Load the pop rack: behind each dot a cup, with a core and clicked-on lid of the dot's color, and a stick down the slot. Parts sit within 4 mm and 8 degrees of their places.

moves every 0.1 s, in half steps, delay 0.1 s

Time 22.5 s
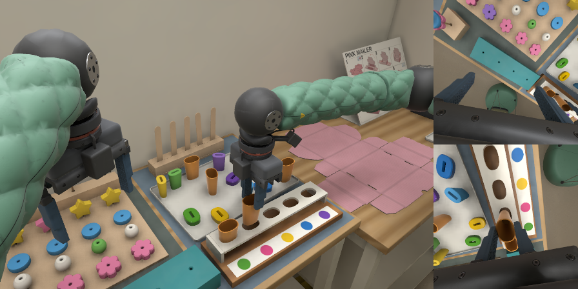C532 R519616382500600500556500417031e631574439 L455581339500600500553500585110e471543214

R502542499
R500542500
R499530498
R502514496
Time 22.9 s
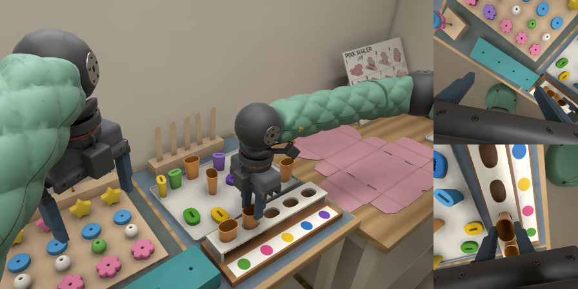C532 R519624382500600500556500417031e632577439 L455581339500600500553500585110e471543214

hold
R502498499
hold
R502498499500500500517
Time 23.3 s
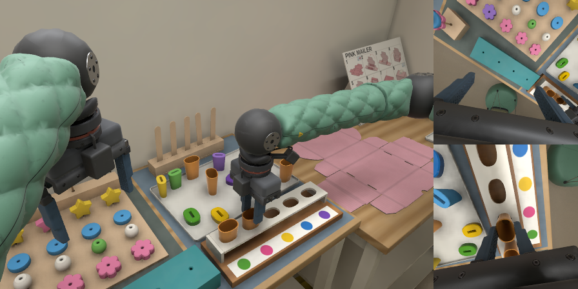C532 R519626382499600500556500417031e632578439 L455581339500600500553500585110e471543214

hold
hold
hold
R500494497
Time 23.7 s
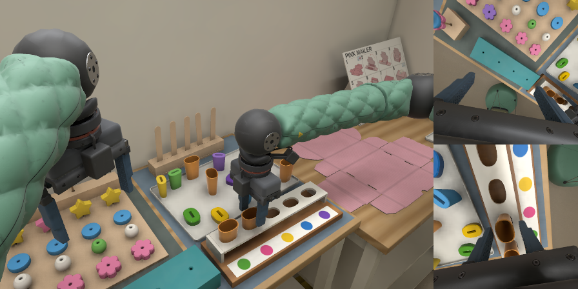C532 R519627382500600500556500417048e632578439 L455581339500600500553500585110e471543214

R500478497
R500462500500498500500
R496460511500490500500
R489468523500480500500
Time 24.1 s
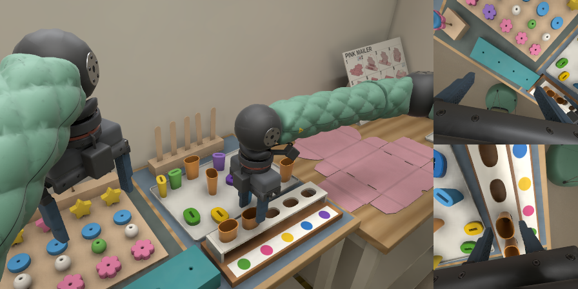C532 R519623382499600500557500418048e632577439 L455581339500600500553500585110e471543214

R481476534500470500500
R476480542500464500500
R476486542500462500500
R478490541500462500500
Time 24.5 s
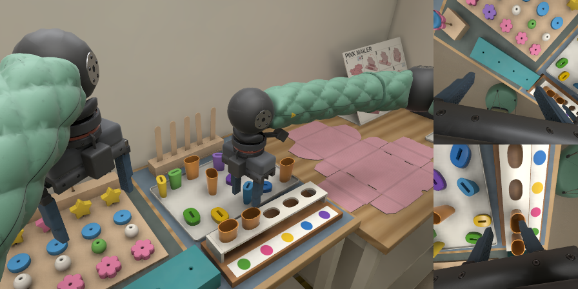C532 R515618389500600500572500430048e631573439 L455581339500600500553500585110e471543214

R476492542500462500500
R476494542500464500500
R476496542501464502500
R476498542501462502500
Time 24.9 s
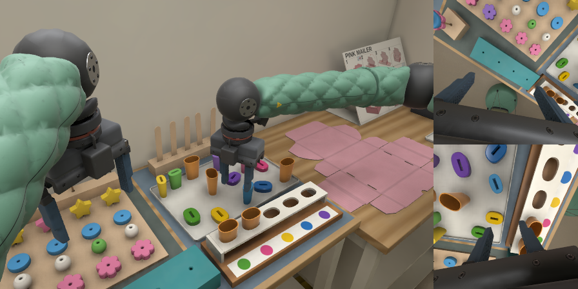C532 R510617399500600499588499452048e630571439 L455581339500600500553500585110e471543214

R476500542502462499500
R476500542502462499500
R476502542501462502500
R478502544501462502500
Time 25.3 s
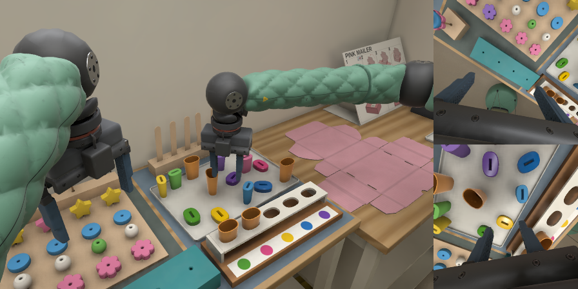C532 R504618408501600500598499478048e627570439 L455581339500600500553500585110e471543214

R478506544500462500500
R476508542500464500500
R475514541501464502500
R477518539501464502500
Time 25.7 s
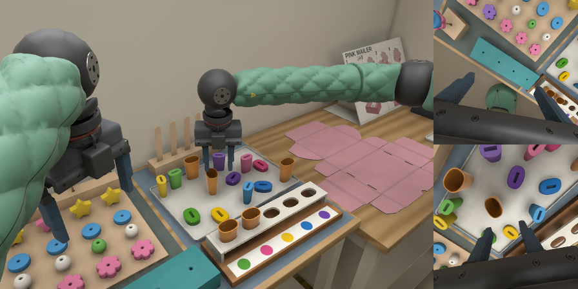C532 R500620418500600499600500506048e625570438 L455581339500600500553500585110e471543214

R484522529500474500500
R491522519500484500500
R498514507501492502500
hold
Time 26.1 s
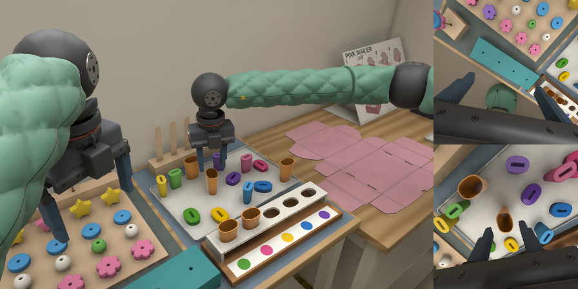C532 R496625425500600499597500525048e623571437 L455581339500600500553500585110e471543214

hold
hold
R500504497500504500500
R500512497500508500500
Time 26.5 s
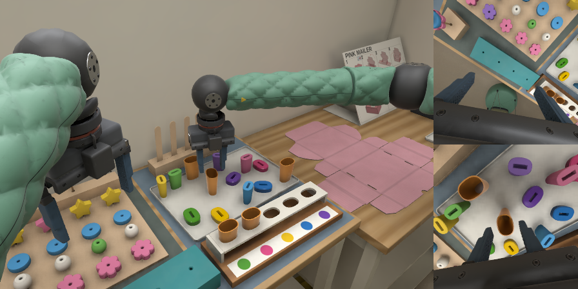C532 R496625425500600500596500527048e623571437 L455581339500600500553500585110e471543214

R500520497
R500520497
R502514496
hold
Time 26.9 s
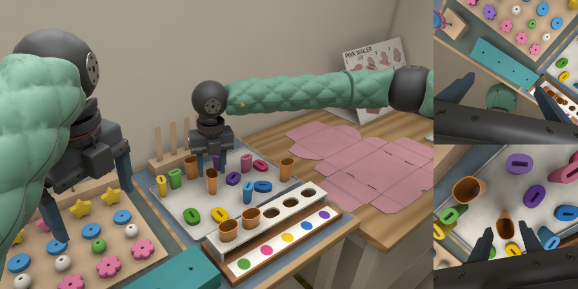C532 R495629425500600500597500523048e623573436 L455581339500600500553500585110e471543214

R500498497
R500496497500500500480
hold
hold
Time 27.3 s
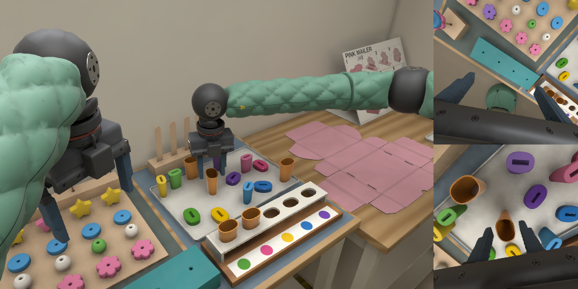C532 R495630425500600500597500523048e623573436 L455581339500600500553500585110e471543214

hold
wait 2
R502494499502500499495
R502476499
R504456495500504500500
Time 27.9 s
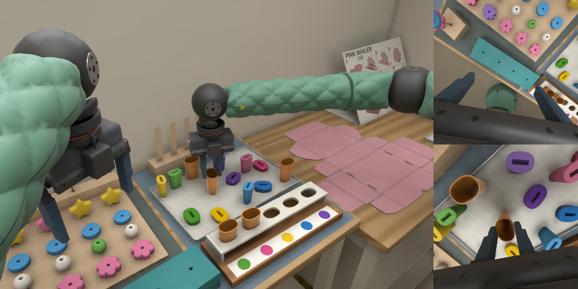C532 R495630425500600500597500523031e623573436 L455581339500600500553500585110e471543214

R517446483500514500500
R531450472500526500500
R538458464500536500500e512490506
R540464460500540500500
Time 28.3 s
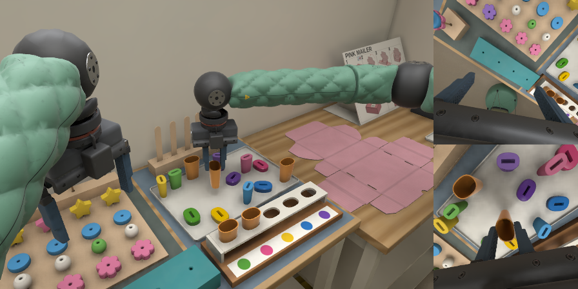C532 R499622422500600500599500514031e625570438 L455581339500600500553500585110e471543214

R544470458500540500500
R543478461499540498500
R544480458499540498500
R542482459500540500500
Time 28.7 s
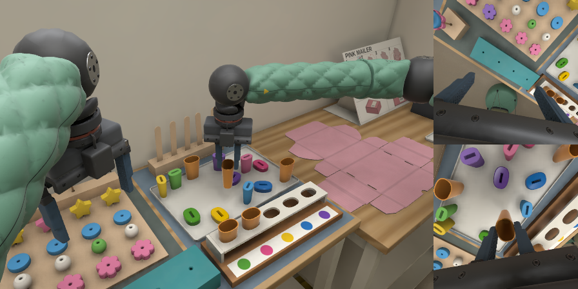C532 R507616414500600500599500484031e631568440 L455581339500600500553500585110e471543214

R544484458500540500500
R544486458500540500500
R542488459500538500500
R542488459499540498500
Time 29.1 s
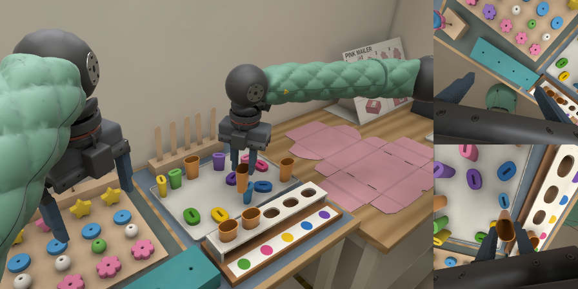C532 R516613406500600500590500456031e637568442 L455581339500600500553500585110e471543214

R542492459499540498500
R543496461500540500500
R544502458500540500500
R542506459500538500500
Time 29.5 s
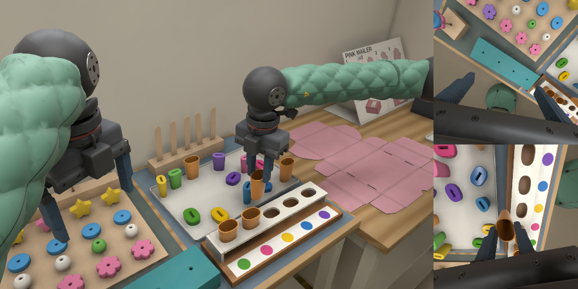C532 R525612398500600500574500432031e642569443 L455581339500600500553500585110e471543214

R533514468500530500500
R520518480500520500500
R509514488
hold
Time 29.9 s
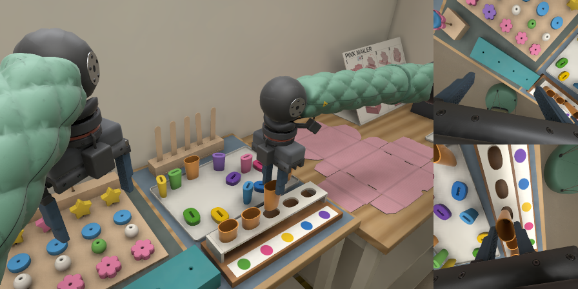C532 R531615392500600500557500418031e646572443 L455580339500600500553500585110e471543214

hold
R500496497500500500500
hold
R500504497
R500512497
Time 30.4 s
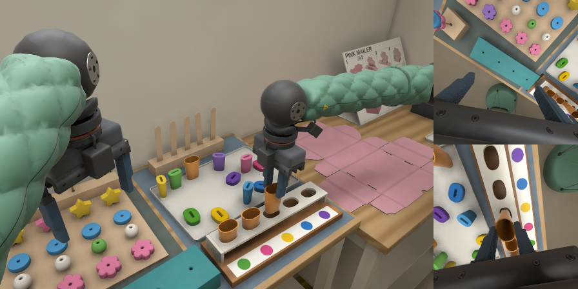C532 R532616391500600500556500417031e646572443 L455581339500600500553500585110e471543214

R500530497
R500542497e495516496
R502542496
R500530497
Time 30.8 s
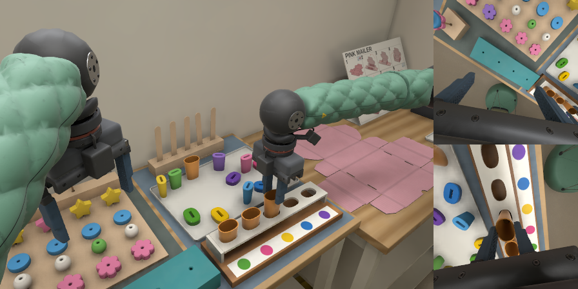C532 R532622391500600500556500417031e647574443 L455581339500600500553500585110e471543214

R500516497
hold
hold
R500498497500500500517
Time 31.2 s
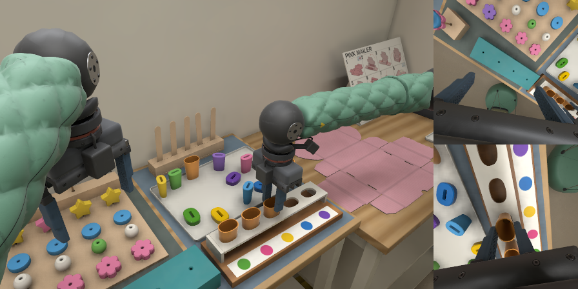C532 R532627391500600500556500417031e647575443 L455581339500600500553500585110e471543214

hold
hold
hold
R502484496
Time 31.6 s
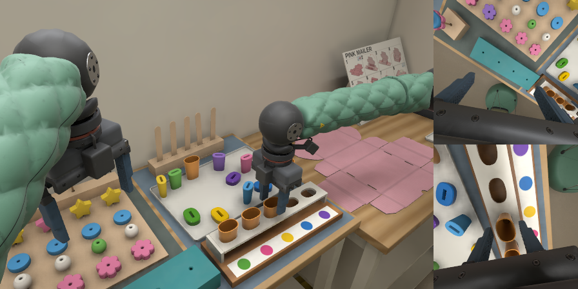C532 R531627391500600500556500417048e647576443 L455581339500600500553500585110e471543214

R502464499
R488450511
R465448531500502500500
R442458553
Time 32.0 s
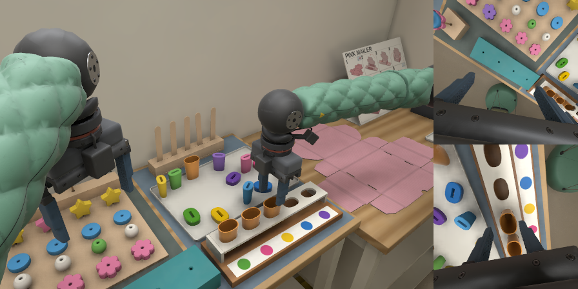C532 R530620393500600500556500417048e646573443 L455580339500600500553500585110e471543214

R427470569
R420484577
R418490578
R419494579501502502500
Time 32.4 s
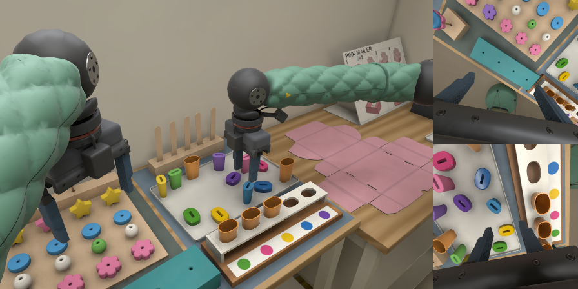C532 R514615408501600499555499417048e638571442 L455581339500600500553500585110e471543214

R418498581
R417506579
R417512579
R418520578503502500500
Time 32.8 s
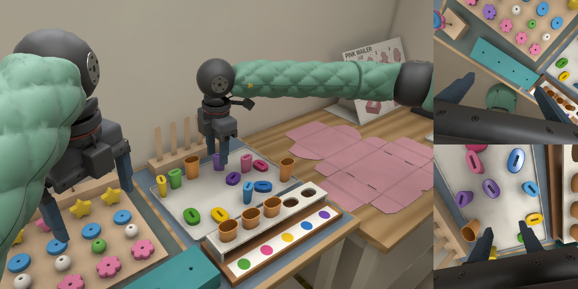C532 R497616425500600499555499416048e625570438 L455581339500600500553500585110e471543214

R421528575
R438534561
R460534540
R481526519
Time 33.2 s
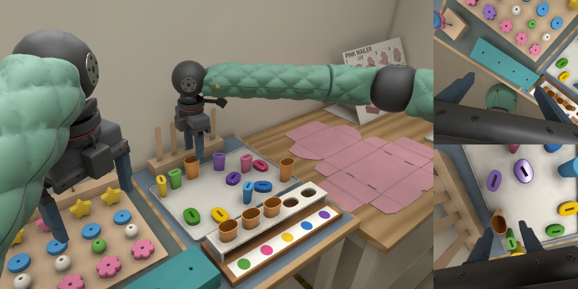C532 R482622440501600499554499416048e611570432 L455581339500600500553500585110e471543214

hold
R503500500
hold
hold
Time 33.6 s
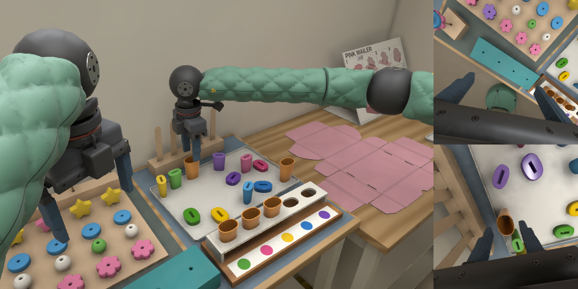C532 R481625441500600500554500416048e608571430 L455580339500600500553500585110e471543214

R500506497500498500500
R500514497
R500520497500498500500
R500520497
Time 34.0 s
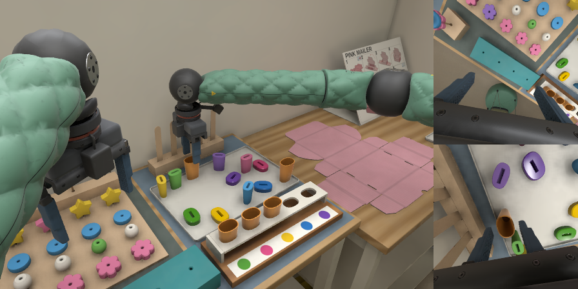C532 R481628441500600500555500416048e608572430 L455581339500600500553500585110e471543214

R502514499
hold
R503498498
R502498496500500500480
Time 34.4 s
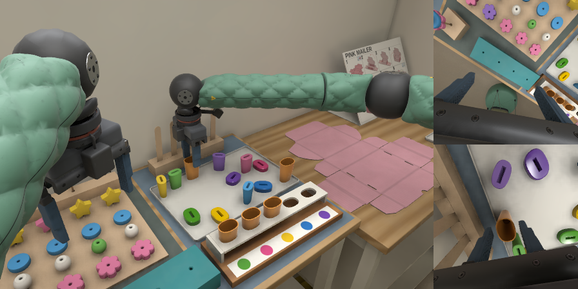C532 R481630441500600500555500417048e608573430 L455581339500600500553500585110e471543214

hold
hold
R502496499
R502492499
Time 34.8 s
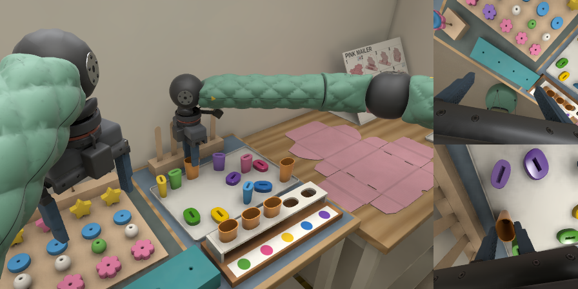C532 R481631441501600500555499417031e608573430 L455581339500600500553500585110e471543214

R502476499
R506458495501500502495
R527446483
R549442469
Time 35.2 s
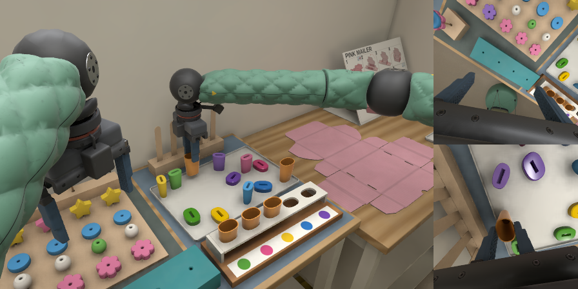C532 R481626441500600500555500417031e609572430 L455581339500600500553500585110e471543214

R568446455
R582456447
R589466442
R589474442e555496521
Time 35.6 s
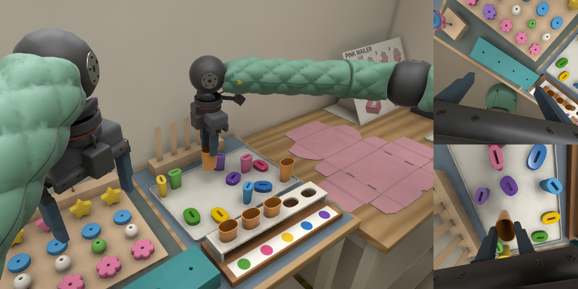C532 R496616432499600501555501417031e622569437 L455580339500600500553500585110e471543214

R591478441
R592480440
R593484437
R594486438499498498500
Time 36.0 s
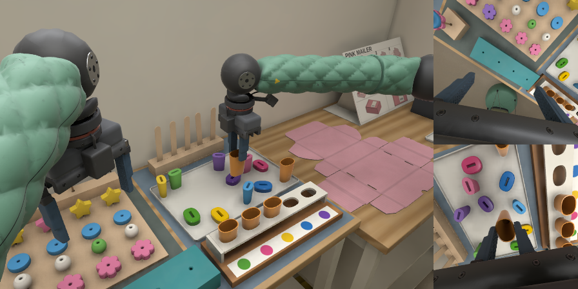C532 R515612420499600501555501417031e638568442 L455581339500600500553500585110e471543214

R594490438
R592496440
R589506439
R583516444
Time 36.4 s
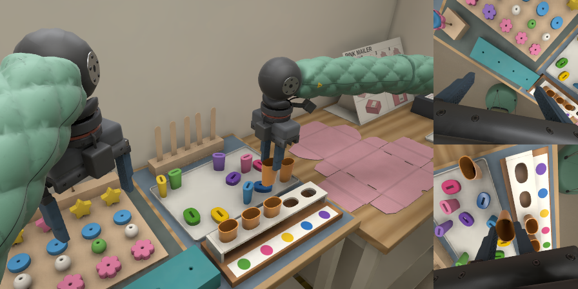C532 R534611407499600501556501417031e653568445 L455580339500600500553500585110e471543214

R561524458
R534526475
R513516488
hold
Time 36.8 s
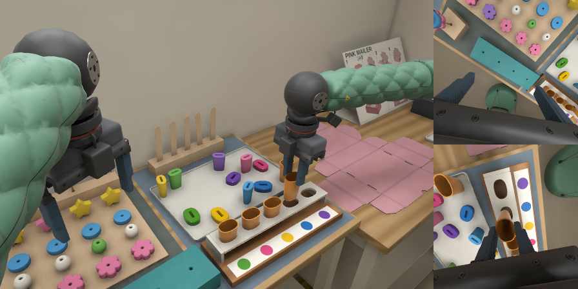C532 R545616400500600500556500417031e662570446 L455580339500600500553500585110e471543214

hold
hold
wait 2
R500504497
R500514497500502500500
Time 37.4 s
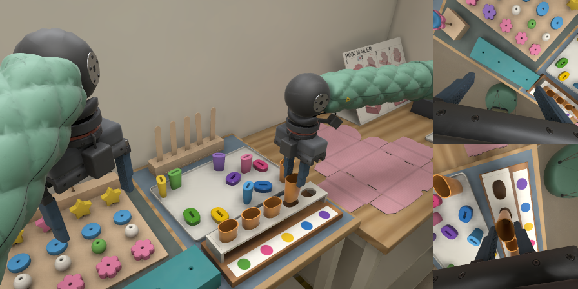C532 R545616400500600500556500417031e663570446 L455581339500600500553500585110e471543214

R502530496e488510497
R500540497
R500540497
R500532497
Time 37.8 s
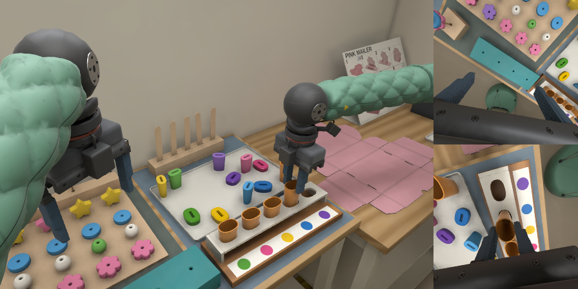C532 R545622400500600500555500417031e663571445 L455581339500600500553500585110e471543214

R500516497
hold
hold
R500498497500500500517
hold
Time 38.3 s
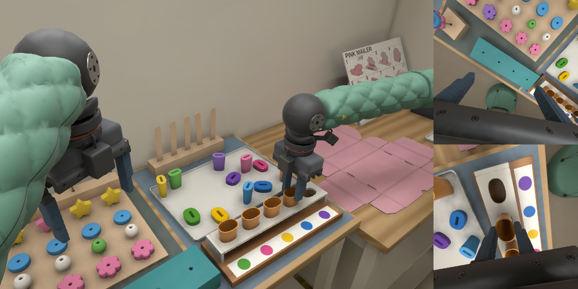C532 R545627400500600500555500417031e663573445 L455581339500600500553500585110e471543214

hold
hold
R500484497
R502464499
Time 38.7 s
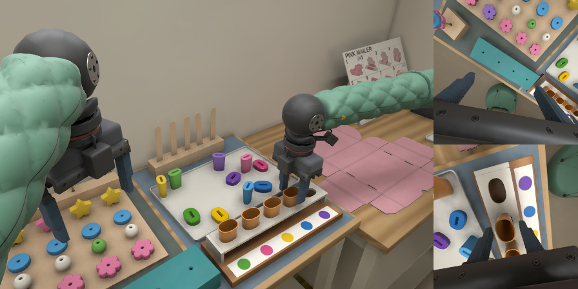C532 R545627400500600500555500417048e663573445 L455581339500600500553500585110e471543214

R504454519
R508460551500496500500
R511474586500494500500
R513490605500494500500
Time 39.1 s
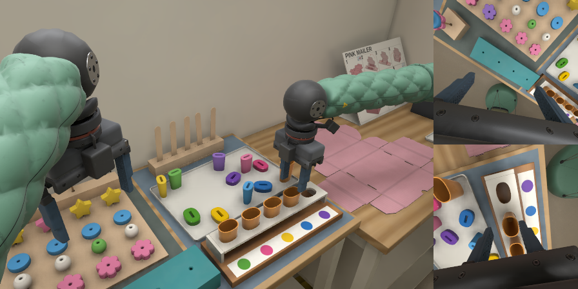C532 R545620405500600500556500417048e666570446 L455581339500600500553500585110e471543214

R513504612500494500500
R515514611500492500500e523496501
R512522593
R509526566503496500500
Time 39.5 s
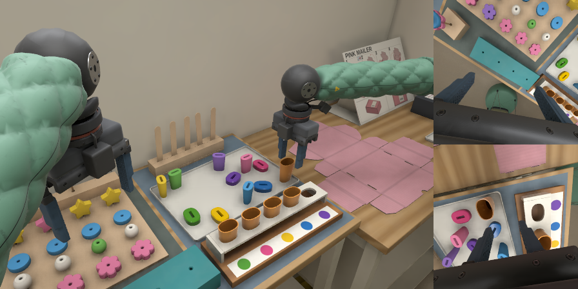C532 R548621428500600499560499420048e674568446 L455581339500600500553500585110e471543214

R505522531
R503508510
hold
R500496497
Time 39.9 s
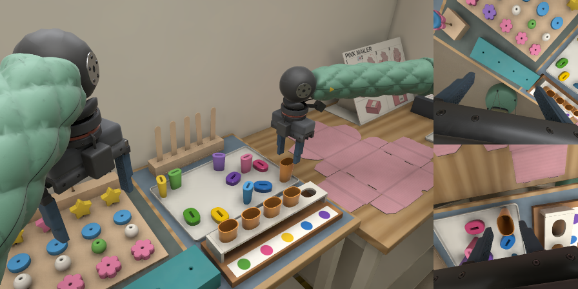C532 R549625438500600500562500421048e676569446 L455581339500600500553500585110e471543214

hold
R500502497500498500500
R499508496500496500500
R499516496500496500500
R500520497
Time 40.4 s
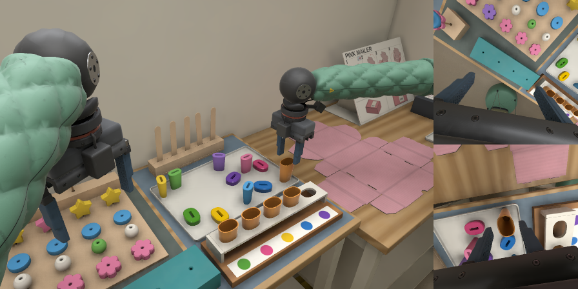C532 R549626438500600500563500422048e676569446 L455581339500600500553500585110e471543214

R502518496
R502510496
hold
hold
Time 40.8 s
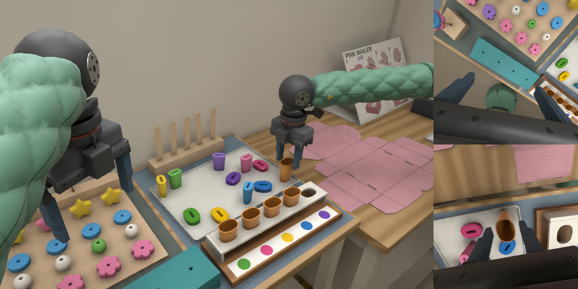C532 R549631438500600500564500423048e676570446 L455581339500600500553500585110e471543214

R500496497500500500480
hold
hold
hold
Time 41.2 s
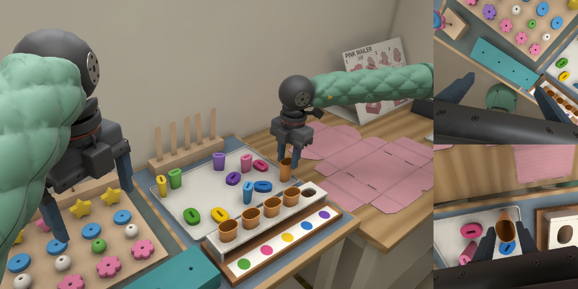C532 R549631438500600500564500423032e676571446 L455581339500600500553500585110e471543214

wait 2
R500492497501500502495
R500478497
R502462493500500500500
R508448474
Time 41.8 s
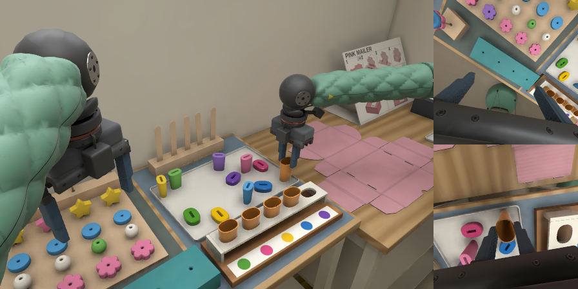C532 R549629438500600500564500423031e677570446 L455581339500600500553500585110e471543214

R515444449500504500500
R523446426500508500500
R529454414500508500500
R530466409499508498500e494490502
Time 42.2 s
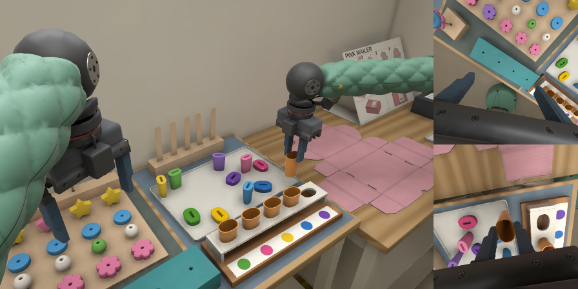C532 R552619429500600500561500421031e678567446 L455581339500600500553500585110e471543214

R528476413499508498500e488496501
R521492430500506500500
R514506452500504500500
R508508477
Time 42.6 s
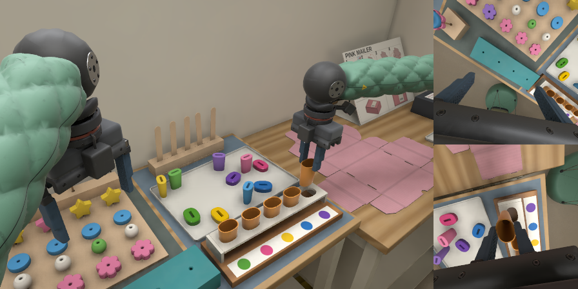C532 R557615412500600500557501418031e679566446 L455581339500600500553500585110e471543214

hold
hold
hold
R500504497500496500500
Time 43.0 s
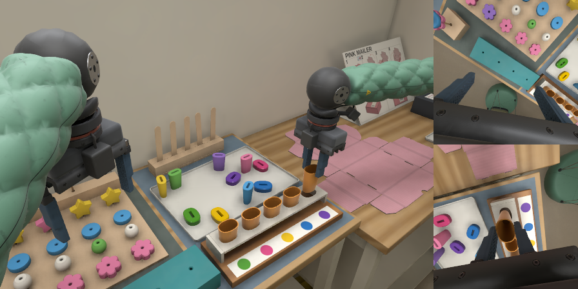C532 R558616409500600500556500417031e679567446 L455581339500600500553500585110e471543214

R500512497500492500500
R502528499
R502542499
R500542497
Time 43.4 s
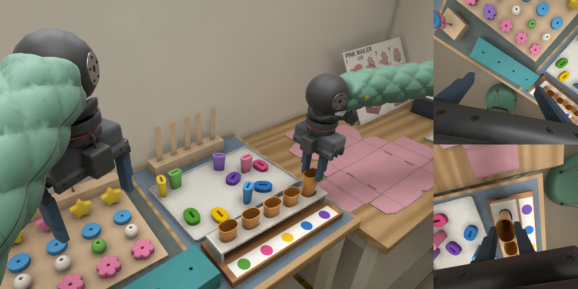C532 R558621409500600500559500420031e680568446 L455581339500600500553500585110e471543214

R500530497
R500514497
hold
hold
